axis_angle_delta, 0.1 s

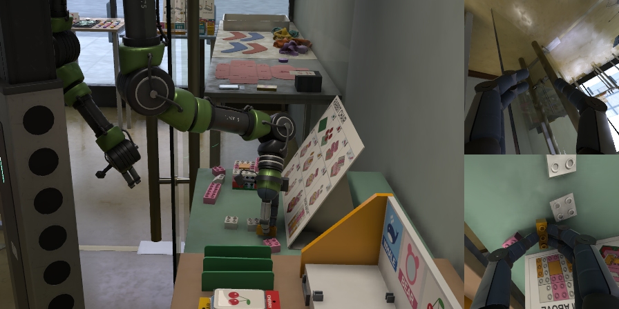R 335 -326 791, 0 0 -100, 75 67 0, 9, tips 0 -11 144, 12 14 146, -12 14 146. L 242 269 724, 43 46 -78, -19 89 42, 41, tips 0 29 145, 12 -28 147, -12 -28 147. Base. Camera -406 -1196 1436, 54 75 -37, 81 -58 2

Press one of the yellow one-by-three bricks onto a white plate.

right position: 0.1 0.7 2.4; rotation: -0.04 -0.40 -0.91 7.7; gripper: 0.0; thumb: 0.0 3.0 -1.8; index: 0.0 -2.8 -1.4; middle: 0.0 -2.8 -1.4
left position: 0.0 0.0 0.0; rotation: -0.96 -0.28 0.01 0.1; gripper: 4.1; thumb: 0.0 0.0 0.0; index: 0.0 -0.1 0.0; middle: 0.0 -0.1 0.0
base: 0.0 0.0 0.0
